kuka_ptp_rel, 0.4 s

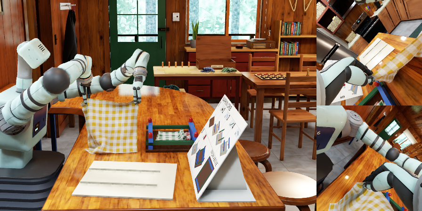R joints 125 59 -75 120 144 -61 16, 326 23 1210, 0 0 -100, 0 100 0, 0, tips 12 36 105, 18 41 105, 4 38 105. L joints 98 37 -43 69 139 -108 4, 552 22 1209, 0 0 -100, -3 100 0, 0, tips 12 -39 104, 18 -42 105, 4 -34 103. Torso joints 263. Base. Camera 695 -1695 1626, -3 97 -24, 100 3 0

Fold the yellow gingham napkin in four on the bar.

R: PTP_REL {A1 -0.01, A2 -4.98, A3 -1.71, A4 -0.96, A5 -5.14, A6 3.54, A7 2.33}
L: PTP_REL {A1 -3.69, A2 3.25, A3 0.92, A4 3.55, A5 0.36, A6 0.10, A7 -1.30}
